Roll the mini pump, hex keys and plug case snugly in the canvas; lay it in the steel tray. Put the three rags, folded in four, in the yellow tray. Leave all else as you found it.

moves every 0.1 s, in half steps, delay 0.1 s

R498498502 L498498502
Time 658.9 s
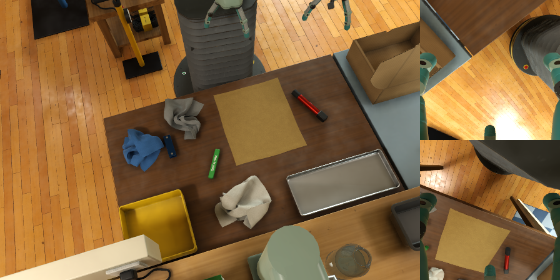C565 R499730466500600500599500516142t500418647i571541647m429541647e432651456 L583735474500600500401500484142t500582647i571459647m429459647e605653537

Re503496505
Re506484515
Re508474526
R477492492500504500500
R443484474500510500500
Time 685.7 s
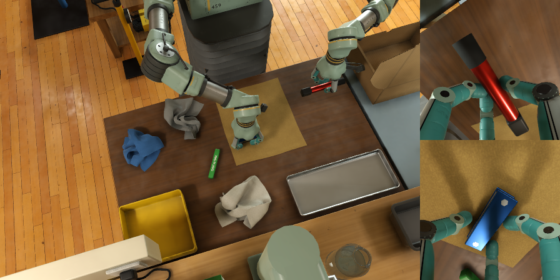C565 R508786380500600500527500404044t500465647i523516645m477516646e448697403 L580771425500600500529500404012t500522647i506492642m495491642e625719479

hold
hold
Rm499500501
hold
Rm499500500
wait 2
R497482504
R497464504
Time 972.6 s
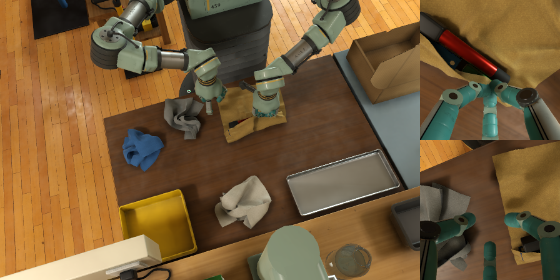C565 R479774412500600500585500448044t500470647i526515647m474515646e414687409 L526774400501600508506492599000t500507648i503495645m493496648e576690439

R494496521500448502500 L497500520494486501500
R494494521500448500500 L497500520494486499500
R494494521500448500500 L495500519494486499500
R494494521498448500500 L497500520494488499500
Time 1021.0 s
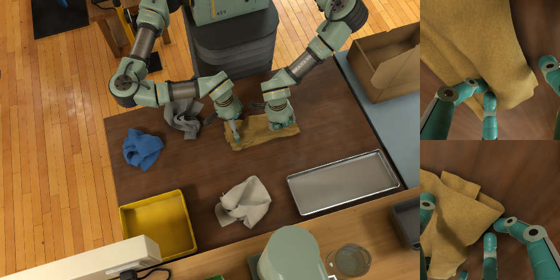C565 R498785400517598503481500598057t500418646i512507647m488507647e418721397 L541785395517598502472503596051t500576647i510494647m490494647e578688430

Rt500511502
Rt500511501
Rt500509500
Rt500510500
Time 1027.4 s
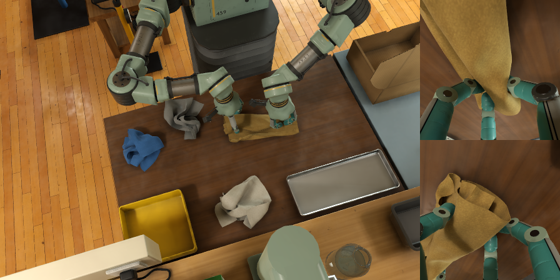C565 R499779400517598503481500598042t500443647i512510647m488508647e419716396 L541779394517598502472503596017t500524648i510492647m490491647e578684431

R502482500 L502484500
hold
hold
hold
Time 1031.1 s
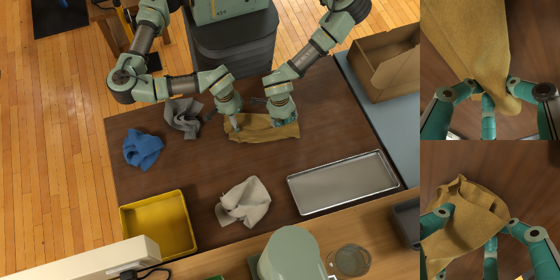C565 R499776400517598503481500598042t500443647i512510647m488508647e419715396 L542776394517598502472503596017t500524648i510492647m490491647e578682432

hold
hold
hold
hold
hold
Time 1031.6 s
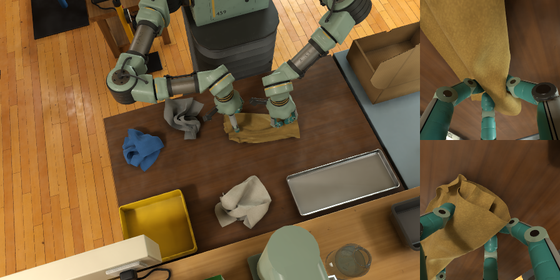C565 R499776400517598503481500598042t500443647i512510647m488508647e419715396 L542776394517598502472503596017t500524648i510492647m490491647e578682432

hold
hold
hold
hold
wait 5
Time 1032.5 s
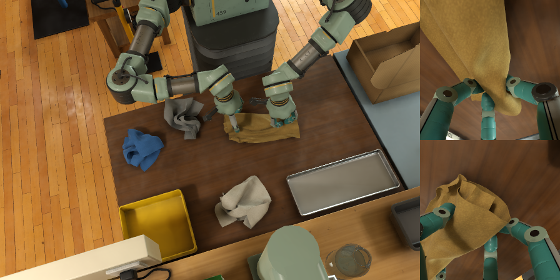C565 R499776400517598503481500598042t500443647i512510647m488508647e419715396 L542776394517598502472503596017t500524648i510492647m490491647e578682432

hold
hold
hold
hold
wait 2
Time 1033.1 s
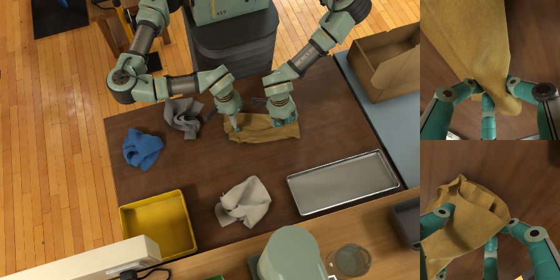C565 R499776400517598503481500598042t500443647i512510647m488508647e419715396 L542776394517598502472503596017t500524648i510492647m490491647e578682432

hold
hold
hold
hold
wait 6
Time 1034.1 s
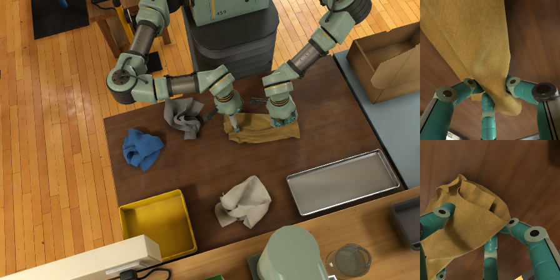C565 R499776400517598503481500598042t500443647i512510647m488508647e419715396 L542776394517598502472503596017t500524648i510492647m490491647e578682432

hold
hold
hold
hold
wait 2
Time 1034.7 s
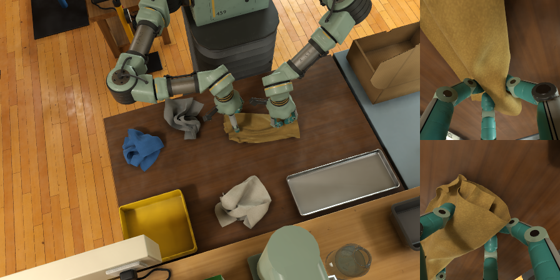C565 R499776400517598503481500598042t500443647i512510647m488508647e419715396 L542776394517598502472503596017t500524648i510492647m490491647e578682432

hold
hold
hold
hold
hold
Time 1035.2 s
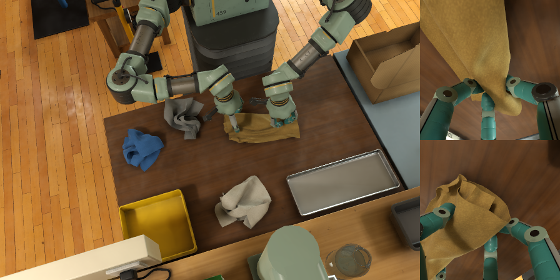C565 R499776400517598503481500598042t500443647i512510647m488508647e419715396 L542776394517598502472503596017t500524648i510492647m490491647e578682432

hold
hold
hold
hold
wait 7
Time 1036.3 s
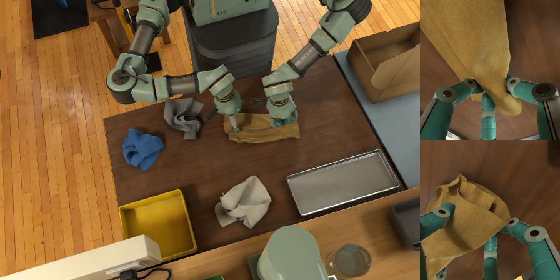C565 R499776400517598503481500598042t500443647i512510647m488508647e419715396 L542776394517598502472503596017t500524648i510492647m490491647e578682432

hold
hold
hold
hold
hold
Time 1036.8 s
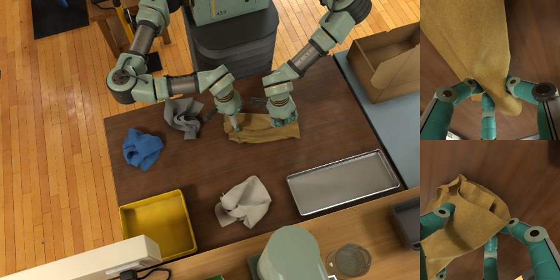C565 R499776400517598503481500598042t500443647i512510647m488508647e419715396 L542776394517598502472503596017t500524648i510492647m490491647e578682432

hold
hold
hold
hold
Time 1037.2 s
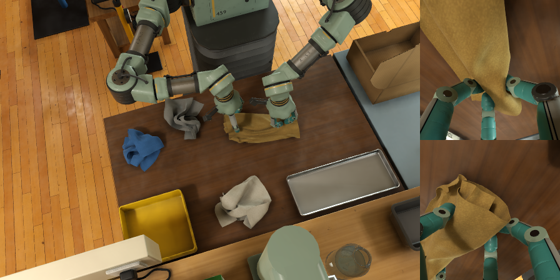C565 R499776400517598503481500598042t500443647i512510647m488508647e419715396 L542776394517598502472503596017t500524648i510492647m490491647e578682432

hold
hold
hold
hold
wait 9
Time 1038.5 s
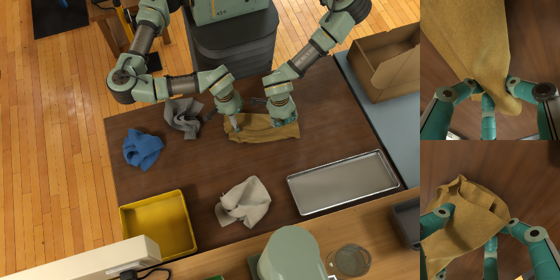C565 R499776400517598503481500598042t500443647i512510647m488508647e419715396 L542776394517598502472503596017t500524648i510492647m490491647e578682432

hold
hold
hold
hold
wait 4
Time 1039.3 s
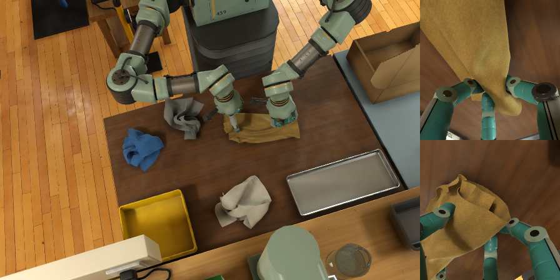C565 R499776400517598503481500598042t500443647i512510647m488508647e419715396 L542776394517598502472503596017t500524648i510492647m490491647e578682432

hold
hold
hold
hold
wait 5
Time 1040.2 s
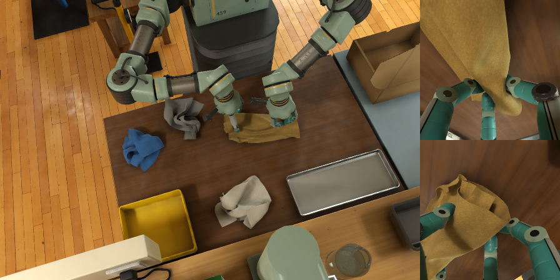C565 R499776400517598503481500598042t500443647i512510647m488508647e419715396 L542776394517598502472503596017t500524648i510492647m490491647e578682432

hold
hold
hold
hold
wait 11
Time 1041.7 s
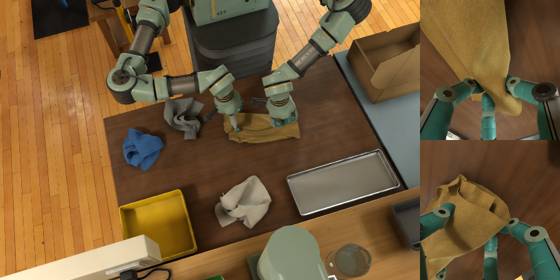C565 R499776400517598503481500598042t500443647i512510647m488508647e419715396 L542776394517598502472503596017t500524648i510492647m490491647e578682432

hold
hold
hold
hold
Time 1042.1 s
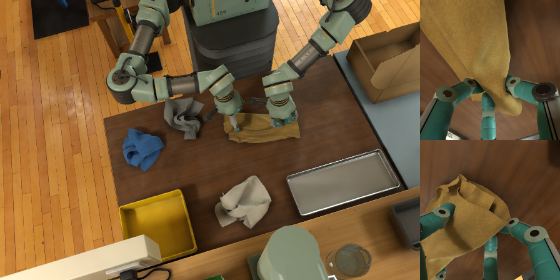C565 R499776400517598503481500598042t500443647i512510647m488508647e419715396 L542776394517598502472503596017t500524648i510492647m490491647e578682432

hold
hold
hold
hold
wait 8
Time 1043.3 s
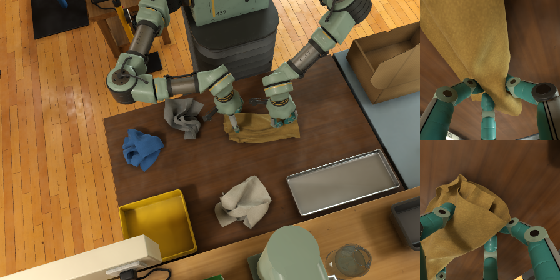C565 R499776400517598503481500598042t500443647i512510647m488508647e419715396 L542776394517598502472503596017t500524648i510492647m490491647e578682432

hold
hold
hold
hold
hold
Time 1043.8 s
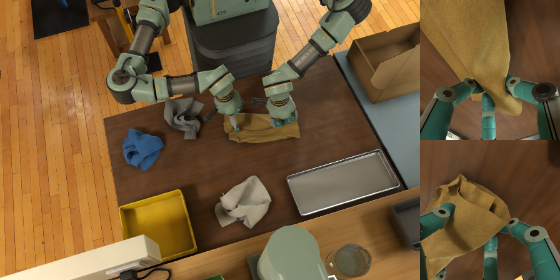C565 R499776400517598503481500598042t500443647i512510647m488508647e419715396 L542776394517598502472503596017t500524648i510492647m490491647e578682432

hold
hold
hold
hold
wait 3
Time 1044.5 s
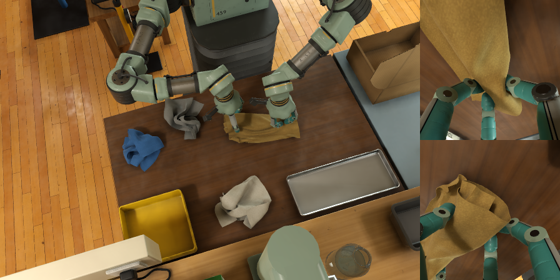C565 R499776400517598503481500598042t500443647i512510647m488508647e419715396 L542776394517598502472503596017t500524648i510492647m490491647e578682432

hold
hold
hold
R512492492500498500500 L513490494
R521486483500496500500 L522484488498498500500
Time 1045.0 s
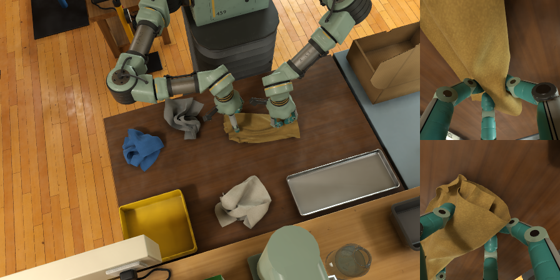C565 R499776400517598503481500598042t500443647i512510647m488508647e419715396 L542776394517598502472503596017t500524648i510492647m490491647e578682432

R531482475 L534480481496496499500
R535480471500496500500 L536478478494496499500
R537480472500496500500 L538478478494496499500
R538480470498496500500 L538478476494496499500
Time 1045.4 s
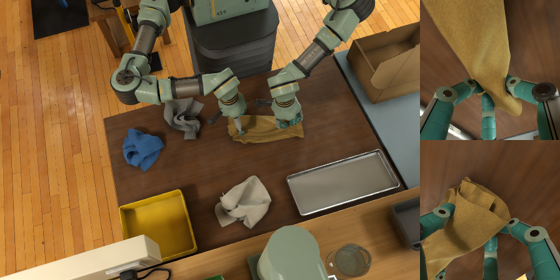C565 R503774396517599504479500598042t500443647i512510647m488508647e422714395 L546774391518598500471505596017t500524648i510492647m490491647e580682433

R542484468498494500500 L543482475494496499500
R546490465 L547488473494496497500
R553496464498494500500 L552494470494496497500
R555498463496496499500 L554496470494494497500
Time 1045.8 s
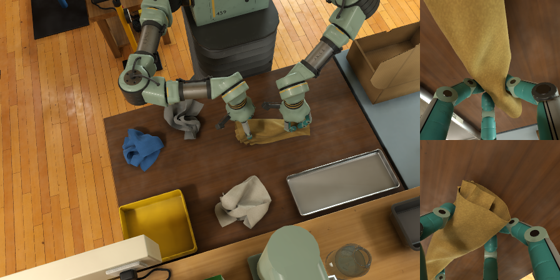C565 R510773390517599504477500597042t500443647i512510647m488508647e429713394 L553772386518598498469508595017t500524648i510492647m490491647e584681435

R555498463496496499500 L556498469494496499500e530530503
R553498462496496499500 L556498469492496499500e536538504
R553498462496496499500 L556498469492496499500e534538504
R553498462496496497500 L556498471492496499500
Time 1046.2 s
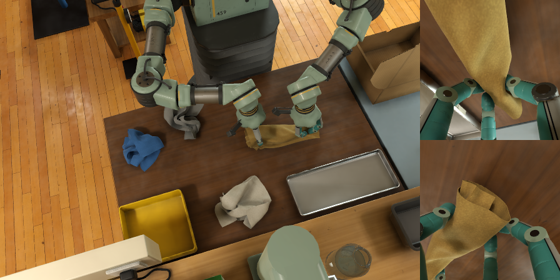C565 R518773384517599503475501597042t500443647i512510647m488508647e437713393 L561772381519598495467511594017t500524648i510492647m490491647e588684435

R553498462496496497500 L554496470492494499500
R553498462496494497500 L554498470
R553498462 L554496469492496497500
R553498462496496499500 L554498469492496497500
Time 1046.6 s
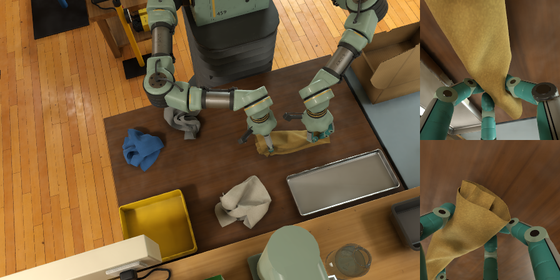C565 R526773378517598502473503596042t500443647i512510647m488508647e446715392 L569772376520598492464514592017t500524648i510492647m490491647e592688436

R551500460494496499500 L552498466492496497500
R549500460492498499500 L551500464490496498500
R547502459490498498500 L549500462490498498500
R546502457490498496500 L547500461488498496500
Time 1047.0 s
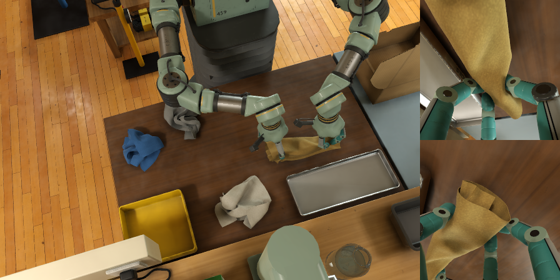C565 R535774371518598500471505596042t500443647i512510647m488508647e456716393 L578772370521597489463519591017t500524648i510492647m490491647e594690437

R546502457490498496500 L545500461488500496500
R546504457490498496500 L545500461488500496500
R545504459490498496500 L547500459488500496500
R545504459490498498500 L547500459490498496500
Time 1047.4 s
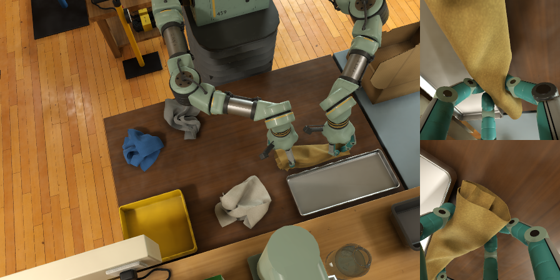C565 R542775364519598496470509595042t500443647i512510647m488508647e465717395 L585773363523596484463524590017t500524648i510492647m490491647e595694437

R546502457490498498500 L547500459490498496500
R544502457488500498500 L543498461488498498500
R535502461488500496500 L537502464488500498500
R526502466487500496500 L528502468488500496500
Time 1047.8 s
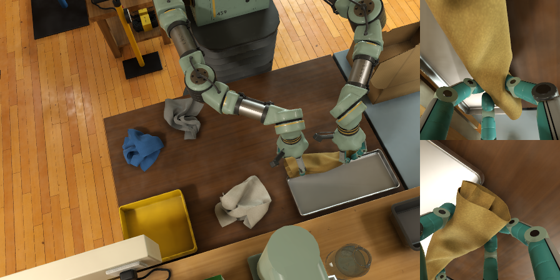C565 R549776357520598492469514594042t500443647i512511647m488508647e476718398 L592773356524595479462529588017t500524648i510492647m490491647e595698435

R517502468487500496500 L519504469490500496500
R513502470487500496500 L513504470490500496500
R514504468487500496500 L514502468490500496500
R514504468487500496500i500497499 L513504470490500496500
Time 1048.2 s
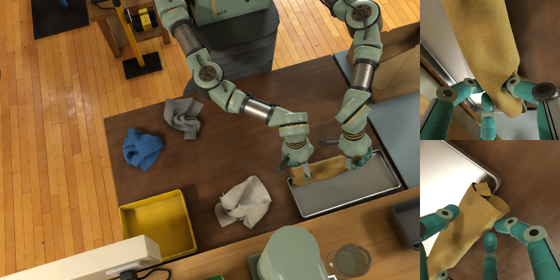C565 R553777351522597486470521593038t500448647i512508647m488507647e482719400 L596774351526593474463534586017t500524648i510492647m490491647e594701434

R515504470487500496500i500496499 L515504470488500496500
R513504472487500496500i500495499 L515504472
R509502481 L509502481492500497500
hold
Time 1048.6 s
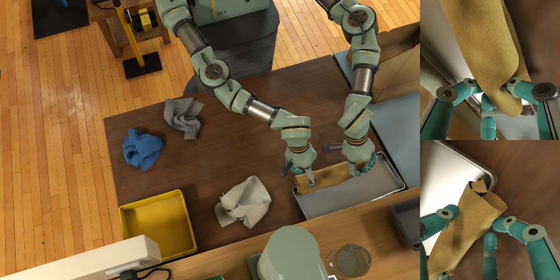C565 R556778346524595479470527591037t500448647i512505646m488507647e486720403 L599775346527591470463539584017t500524648i510492647m490491647e592704433

Ri500501500
Ri500504501 L498496502498500500500
Ri500506501
Ri500504501
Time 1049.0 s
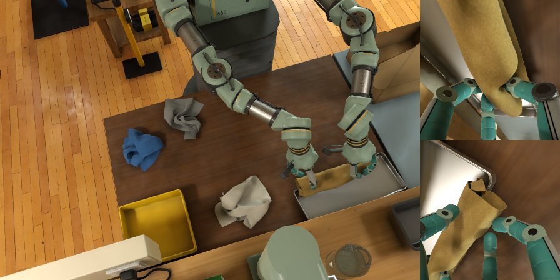C565 R556778344524595478470529591037t500448647i512506646m488507647e488720404 L599776344528591468464540584017t500524648i510492647m490491647e591706432

Ri500501500
Ri500498500
L495494503
L493494503
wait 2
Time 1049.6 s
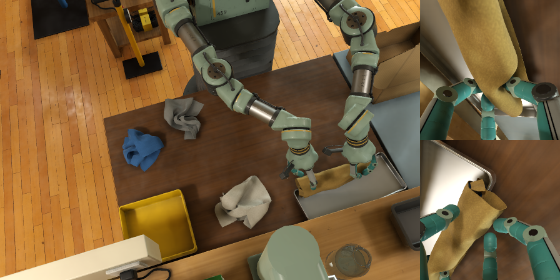C565 R556778344524594478470529591037t500448647i511507647m488507647e488720404 L599776344527591468463540584017t500524648i510492647m490491647e591705432

hold
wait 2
Rt500487500
Rt500488500
Rt500489500
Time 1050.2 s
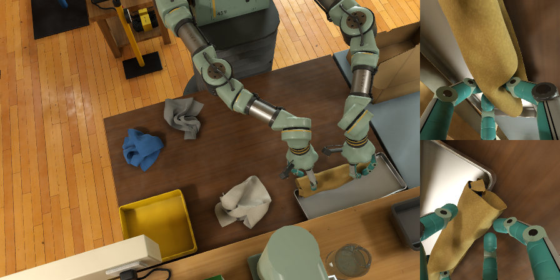C565 R556778344524594478470529591041t500441647i511507647m488507647e488720404 L599776344527591468463540584017t500524648i510492647m490491647e591705432

Rt500491500
Rt500492500
Rt500492500
Rt500493499
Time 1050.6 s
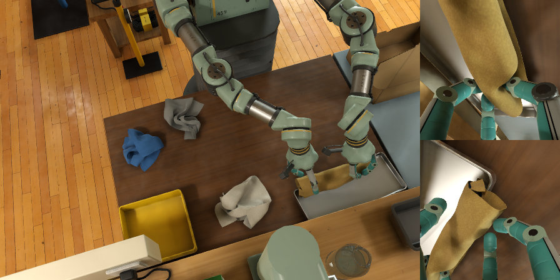C565 R556778344524594478470529591049t500429647i511507647m488507647e488720404 L599776344527591468463540584017t500524648i510492647m490491647e591705432

hold
hold
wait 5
R493498505503500496500
R493500505507498493500
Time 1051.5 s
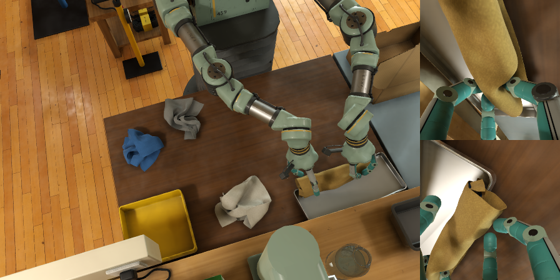C565 R556778344524594478470529591053t500424646i511507647m488507647e488720404 L599776344527591468463540584017t500524648i510492647m490491647e591705432

R493502505510498489500
R495502505512496488500
R495502505512496488500
R495500503514496488500
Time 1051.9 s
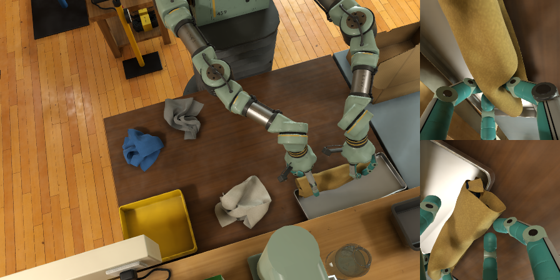C565 R556779344529594483470525592053t500424646i511507647m488507647e488721403 L599776344527591468463540584017t500524648i510492647m490491647e591705432

R495502505514496488500
R492502509512498488500
R492502513508498491500
Re505502505
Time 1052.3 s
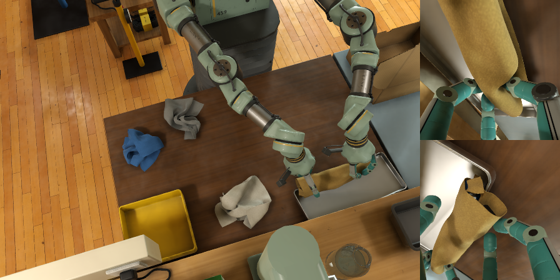C565 R557779344535593491470521593053t500424646i511507647m488507647e493720407 L599776344527591468463540584017t500524648i510492647m490491647e591705432

Re511500508
Re520496512 L495496503
Re524494514
Re526494514
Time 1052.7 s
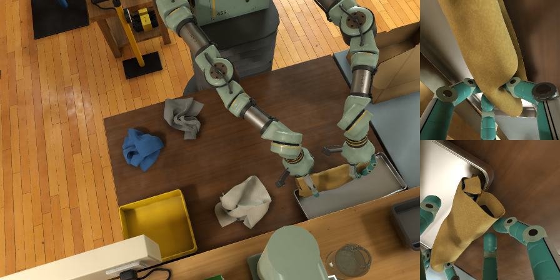C565 R557780344537593492470520593053t500424646i511507647m488507647e491721405 L598776344527591468464540584017t500524648i510492647m490491647e591705432

Re526494514
Re526494514
Re526494514
Re526494514
Re526494514
Re526494514
hold
R492500509
R492504509
R492510509
R492512511
